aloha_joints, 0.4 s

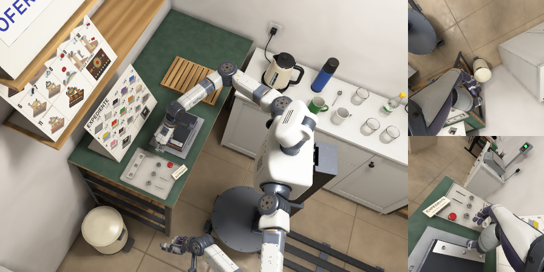R joints 72 40 -85 92 86 -49 -18, 569 -92 106, -1 -3 -100, 41 91 -3, 48, tips 15 16 125, 23 79 126, 6 79 125, -10 40 66, -22 39 59. L joints 45 95 -70 131 46 -43 -124, 462 403 159, 95 -3 -31, 31 1 95, 10, tips 15 -34 124, 24 -59 125, 7 -60 125, -10 -40 66, -21 -39 59. Torso joints 778. Camera 398 645 1703, -1 -46 -89, -98 -17 10
[0.778, 1.660, -1.223, 2.280, 0.800, -0.750, -2.172, 0.10, 0.015, -0.034, 0.124, 0.024, -0.059, 0.125, 0.007, -0.060, 0.125, -0.010, -0.040, 0.066, -0.021, -0.039, 0.059, 1.251, 0.694, -1.483, 1.598, 1.503, -0.862, -0.320, 0.50, 0.015, 0.016, 0.125, 0.023, 0.079, 0.126, 0.006, 0.079, 0.125, -0.010, 0.040, 0.066, -0.022, 0.039, 0.059, 0.778]

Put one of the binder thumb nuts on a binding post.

[0.778, 1.661, -1.222, 2.280, 0.801, -0.750, -2.173, 0.10, 0.015, -0.034, 0.124, 0.024, -0.059, 0.125, 0.006, -0.060, 0.125, -0.010, -0.040, 0.065, -0.021, -0.039, 0.059, 1.232, 0.581, -1.543, 1.573, 1.231, -0.782, 0.081, 0.37, 0.015, 0.021, 0.125, 0.023, 0.071, 0.126, 0.007, 0.072, 0.125, -0.010, 0.040, 0.066, -0.021, 0.039, 0.059, 0.777]
